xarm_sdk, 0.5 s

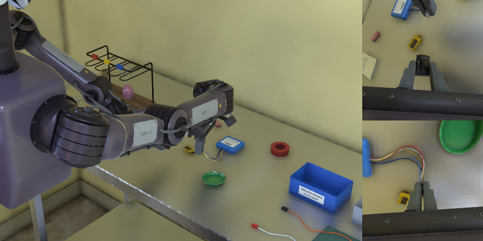R 652 -48 52, -2 12 -99, -96 -29 -2, 4. L 599 60 60, 65 -29 -70, -76 -35 -55, 24. Camera -547 -1046 1067, 64 58 -50, 66 -75 -1
right.set_servo_cartesian([652.3, -48.5, 52.4, -179.1, 7.0, -73.3])
right.set_gripper_position(28)
left.set_servo_cartesian([599.2, 60.1, 59.9, -142.0, -26.7, -84.2])
left.set_gripper_position(184)

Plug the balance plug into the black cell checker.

right.set_servo_cartesian([655.9, -24.5, 64.2, -177.1, 13.4, -58.9])
right.set_gripper_position(2)
left.set_servo_cartesian([596.1, 45.7, 75.0, -120.8, -6.0, -91.3])
left.set_gripper_position(0)
